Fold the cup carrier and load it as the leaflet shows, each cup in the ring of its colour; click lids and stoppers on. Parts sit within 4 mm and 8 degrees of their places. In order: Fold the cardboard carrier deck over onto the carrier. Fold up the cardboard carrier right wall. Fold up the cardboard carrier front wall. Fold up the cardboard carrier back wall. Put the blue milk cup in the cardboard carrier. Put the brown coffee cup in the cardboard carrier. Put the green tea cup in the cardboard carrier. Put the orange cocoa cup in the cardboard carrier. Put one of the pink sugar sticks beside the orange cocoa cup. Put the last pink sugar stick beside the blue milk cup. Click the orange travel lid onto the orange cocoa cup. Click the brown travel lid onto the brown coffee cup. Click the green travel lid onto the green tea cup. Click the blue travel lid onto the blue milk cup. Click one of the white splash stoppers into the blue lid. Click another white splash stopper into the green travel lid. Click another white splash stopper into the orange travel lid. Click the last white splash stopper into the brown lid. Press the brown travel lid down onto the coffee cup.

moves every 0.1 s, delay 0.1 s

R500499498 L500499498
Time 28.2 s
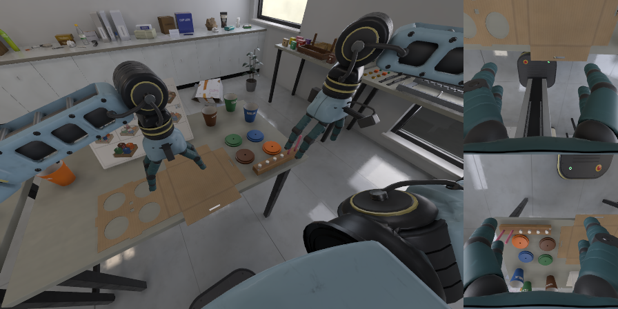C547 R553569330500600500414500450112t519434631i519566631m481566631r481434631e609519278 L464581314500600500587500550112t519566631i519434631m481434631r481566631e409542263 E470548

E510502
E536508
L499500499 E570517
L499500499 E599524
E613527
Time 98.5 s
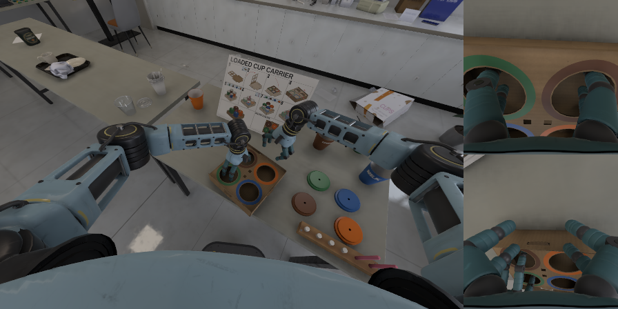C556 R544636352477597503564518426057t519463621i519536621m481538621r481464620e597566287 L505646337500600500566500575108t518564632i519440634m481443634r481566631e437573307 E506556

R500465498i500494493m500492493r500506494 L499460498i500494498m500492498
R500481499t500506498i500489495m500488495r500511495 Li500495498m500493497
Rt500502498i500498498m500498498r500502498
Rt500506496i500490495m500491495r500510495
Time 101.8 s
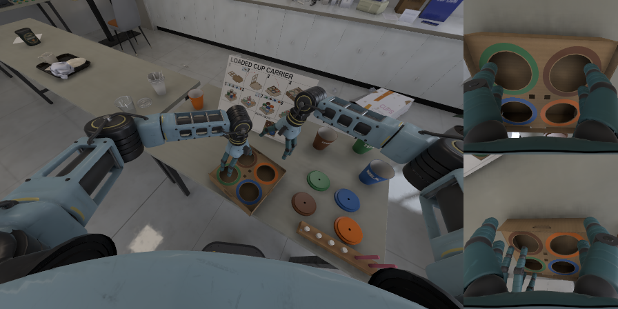C556 R544625352477597504564518426112t519434632i519566631m481565631r481435631e600561287 L505635337500600500566500575112t518566631i519434631m481434631r481566631e434568309 E506556

R532496490500501498500 L469478503
R549493486499501497500i500495500m500495500r500505500 L453467505
R558492483499501496500t500505500i500495500m500495500r500505500 L447462505
R562491483499501496500i500495500m500496500r500504500 L447462505
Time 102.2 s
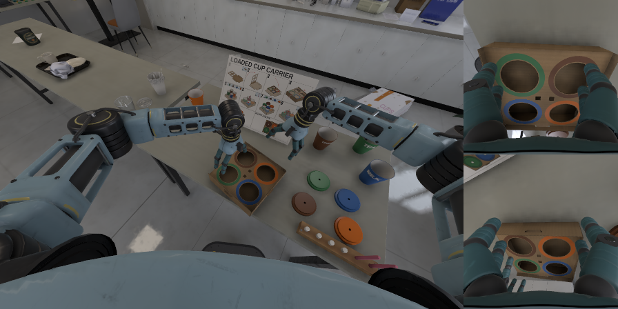C556 R553624349479598504564517425106t519439631i519561631m481560631r481440631e605559283 L497629338500600500566500576112t518566631i519434631m481434631r481566631e426564309 E506556

R564492482499501496500t500511502i500484503m500484503r500516503 L453467504
R565493482499501495500t500502500i500498500m500499500r500501500 L468478503
R565495482499501495500t500511501i500484501m500484501r500516501 L483489501
R565496483499501495500t500496499i500505498m500505498r500495498
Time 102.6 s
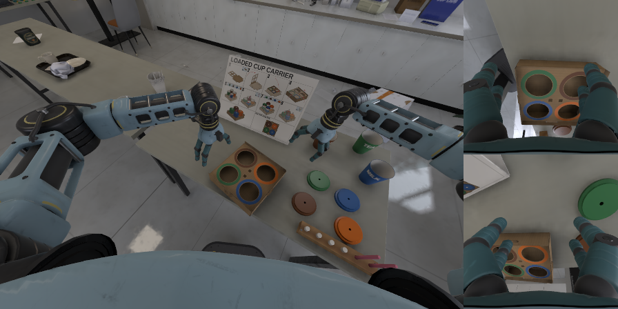C556 R574621344483599503564513424088t519447632i519551633m481551633r481449633e615557273 L482618340500600500566500576112t518566631i519434631m481434631r481566631e413558306 E506556

R565497483499501495500t500496499
R565497482499501495500
R565498482499501495500
R564499482499501496500
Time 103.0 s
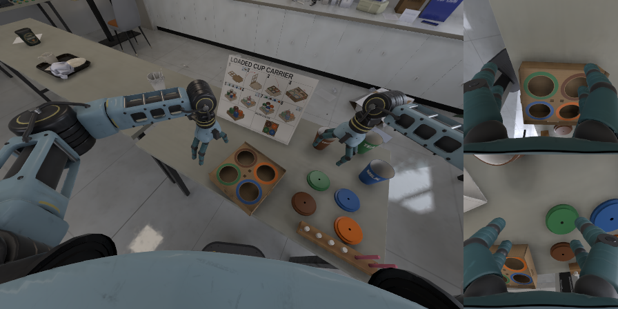C556 R596621339488599502564509424094t519445631i519554631m481554631r481446631e620555264 L480617340500600500566500575112t518566631i519434631m481434631r481566631e412558305 E506556

R564501482499501496500
R564502482499501495500m500501500
R564503482499501495500
R563503483499501495500e503496492
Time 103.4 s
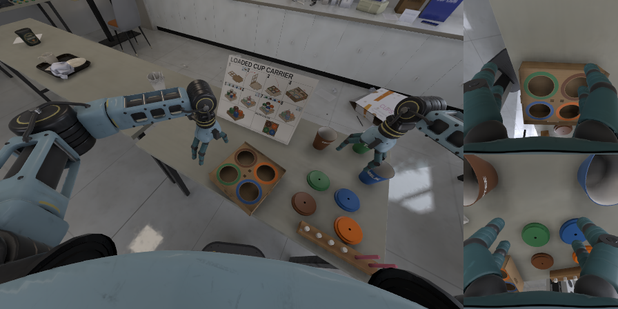C556 R618621334493600501563506423096t519444631i519556631m481556631r481445631e624554257 L480617340500600500566500575112t518566631i519434631m481434631r481566631e412558305 E506556

R559503484499501495500
R551502486499501495500
R541502488
R526501492
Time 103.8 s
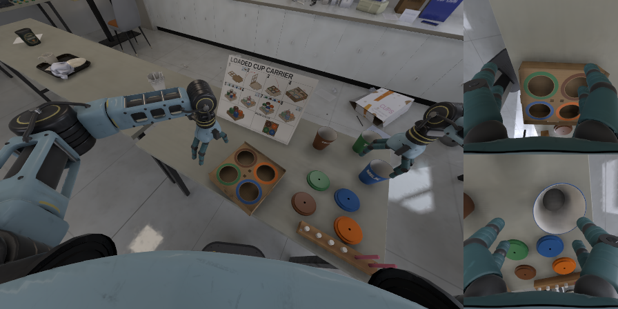C556 R638622329497600500563502422096t519444631i519556631m481556631r481444631e624553254 L480617340500600500566500575112t518566631i519434631m481434631r481566631e412558305 E506556

hold
R503499498
hold
hold
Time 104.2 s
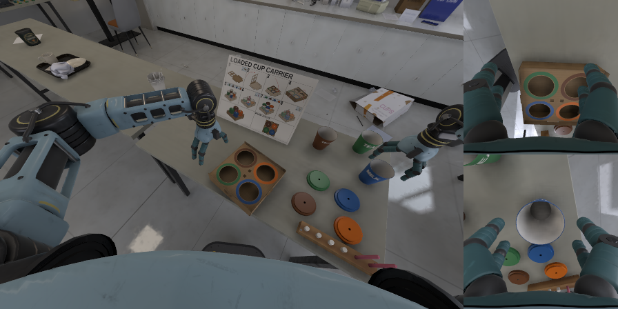C556 R645623327499600500562501422096t519444631i519556631m481556631r481444631e624553254 L480617340500600500566500575112t518566631i519434631m481434631r481566631e412558305 E506556

hold
hold
R499498500
hold
hold
R498498499
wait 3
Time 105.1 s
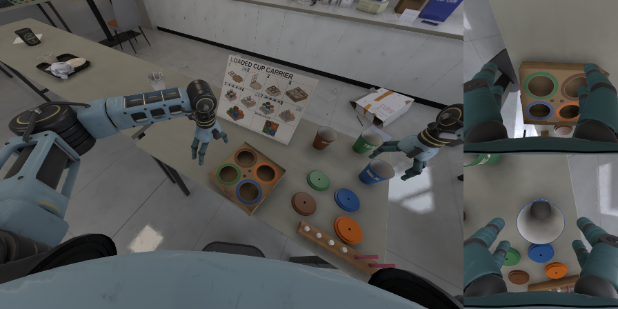C556 R645622327499600500562500422096t519444631i519556631m481556631r481444631e624553254 L480617340500600500566500575112t518566631i519434631m481434631r481566631e412558305 E506556

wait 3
R497514498t500512500i500487500m500488500r500513500
R497529497
R497537497t500512500i500488500m500488500r500512500
R498534498t500512500i500488500m500488500r500512500
R498522498t500503500i500498500m500488500r500507500
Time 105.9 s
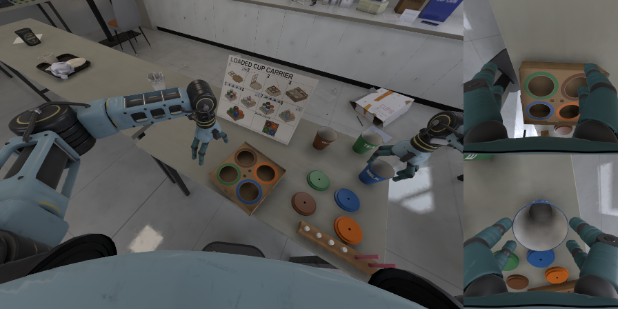C556 R644630327499600500562500422073t519456631i519545631m481546631r481456631e624555255 L480617340500600500566500575112t518566631i519434631m481434631r481566631e412558306 E506556

Ri500496500m500496500r500504500
Rt500503500i500491500m500493500r500507500
Rt500506500i500489500m500493500r500509500
R499499499
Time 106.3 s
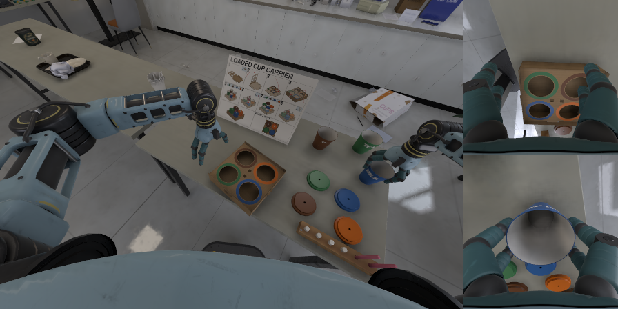C556 R644635326499600500562500422067t519459631i519541631m481540631r481460631e623557256 L480617340500600500566500575112t518566631i519434631m481434631r481566631e412558305 E506556

Rt500506500
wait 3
R499489499
R497479499
R488470498
R476468496
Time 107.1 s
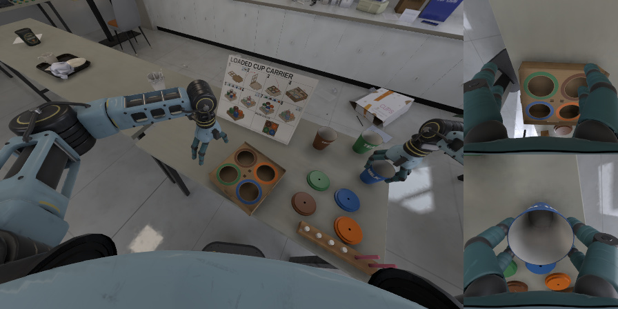C556 R644633326499600500562500422064t519460631i519540631m481539631r481462631e624556255 L480617340500600500566500575112t518566631i519434631m481434631r481566631e412558305 E506556

R458472493
R443478491
R432484489
R428487489
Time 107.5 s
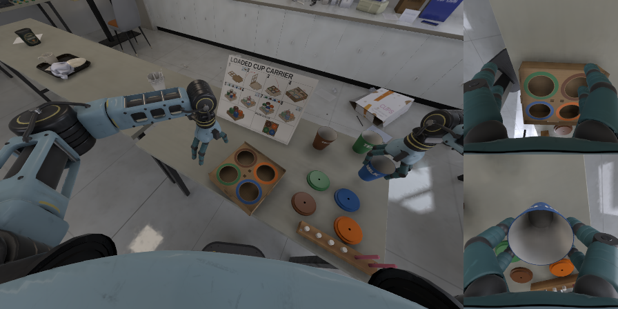C556 R633624325500600500562500422063t519461631i519540631m481539631r481462631e626553250 L480617340500600500566500575112t518566631i519434631m481434631r481566631e412558305 E506556

R427490489
R427491489
R427491489e498499510
R426491489e497499514
